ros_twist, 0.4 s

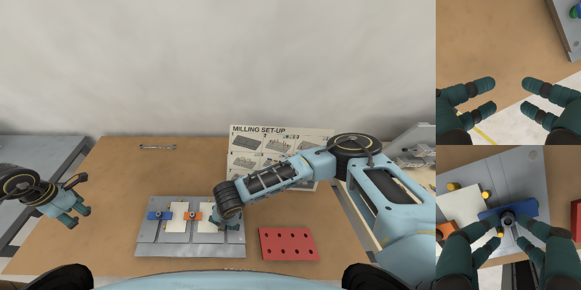R 263 -24 84, 0 0 -100, -28 -96 0, 23, tips 19 -20 131, 19 20 131, -19 20 131, -19 -20 131. L 273 450 161, 0 1 -100, -58 -82 -1, 29, tips 19 23 109, 19 -23 109, -19 -23 109, -19 23 109. Base. Head 0 50. Camera 130 2 669, 65 0 -76, 0 -100 0

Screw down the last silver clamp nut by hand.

right_twist: {linear: {x: 0.000, y: 0.000, z: 0.000}, angular: {x: 0.00, y: 0.00, z: 0.01}}
right_gripper: {position: 0.023}
right_thumb: {thumb_x: 0.000, thumb_y: 0.000, thumb_z: 0.000}
right_index: {index_x: 0.000, index_y: 0.000, index_z: 0.000}
right_middle: {middle_x: 0.000, middle_y: 0.000, middle_z: 0.000}
right_ring: {ring_x: 0.000, ring_y: 0.000, ring_z: 0.000}
left_twist: {linear: {x: 0.000, y: 0.000, z: 0.000}, angular: {x: 0.00, y: 0.00, z: 0.00}}
left_gripper: {position: 0.030}
left_thumb: {thumb_x: 0.000, thumb_y: 0.000, thumb_z: 0.000}
left_index: {index_x: 0.000, index_y: 0.000, index_z: 0.000}
left_middle: {middle_x: 0.000, middle_y: 0.000, middle_z: 0.000}
left_ring: {ring_x: 0.000, ring_y: 0.000, ring_z: 0.000}
cmd_vel: {linear: {x: 0.000, y: 0.000}, angular: {z: 0.000}}
head: {pan: 0.00, tilt: 0.00}
